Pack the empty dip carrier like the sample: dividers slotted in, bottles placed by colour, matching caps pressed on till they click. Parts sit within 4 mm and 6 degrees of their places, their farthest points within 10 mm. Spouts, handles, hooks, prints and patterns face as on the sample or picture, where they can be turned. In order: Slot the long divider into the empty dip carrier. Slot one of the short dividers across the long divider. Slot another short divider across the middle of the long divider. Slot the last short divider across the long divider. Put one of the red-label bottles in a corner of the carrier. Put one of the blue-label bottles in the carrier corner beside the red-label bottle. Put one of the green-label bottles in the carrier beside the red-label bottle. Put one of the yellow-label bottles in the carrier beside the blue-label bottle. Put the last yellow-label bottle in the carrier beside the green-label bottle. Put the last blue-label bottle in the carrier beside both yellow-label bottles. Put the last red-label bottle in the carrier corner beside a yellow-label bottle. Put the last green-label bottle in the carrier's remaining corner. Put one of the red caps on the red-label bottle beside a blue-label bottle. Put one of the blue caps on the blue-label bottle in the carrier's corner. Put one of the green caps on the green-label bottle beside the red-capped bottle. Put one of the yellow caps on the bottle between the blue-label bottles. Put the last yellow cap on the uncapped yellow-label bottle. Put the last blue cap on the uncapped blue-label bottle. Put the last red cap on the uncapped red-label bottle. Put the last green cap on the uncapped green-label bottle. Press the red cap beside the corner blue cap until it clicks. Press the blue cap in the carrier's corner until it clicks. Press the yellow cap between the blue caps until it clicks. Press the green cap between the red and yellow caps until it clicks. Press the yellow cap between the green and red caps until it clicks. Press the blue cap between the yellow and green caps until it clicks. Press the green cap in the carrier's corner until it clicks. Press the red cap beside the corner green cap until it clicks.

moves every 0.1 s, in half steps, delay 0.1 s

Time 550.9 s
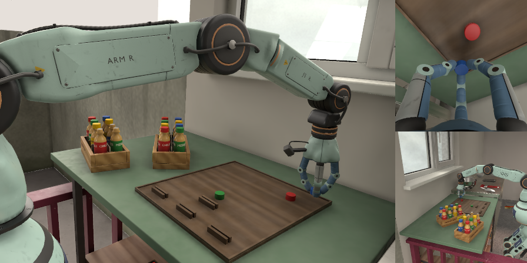C515 R585579433506600504538494593019t500482646i517509646m486508646e507493392

R415446532499494501500
R406462537499492501500
R402474538499492501500
R400478540499492501500
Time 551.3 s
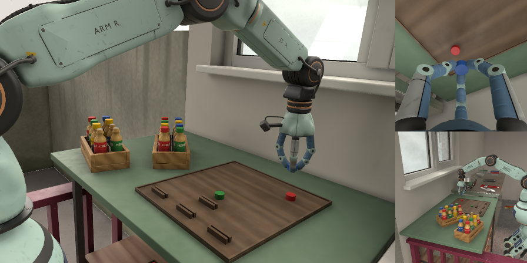C515 R567567440507600504533494594019t500482646i516509646m486508646e496472394

R402478538499492501500
R402480538500492503500
R400480540500492503500
R400482540499492501500
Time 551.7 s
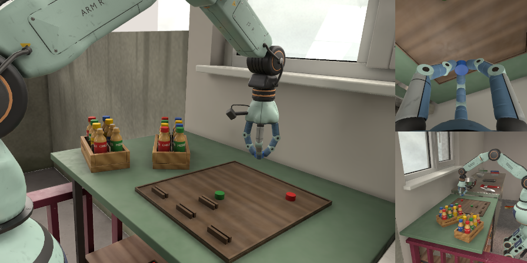C515 R546562449506600504527495596019t500482646i516509646m486508646e484459396

R402482538500492500500
R400480537500492500500
R400480540500492503500
R400482540500492503500
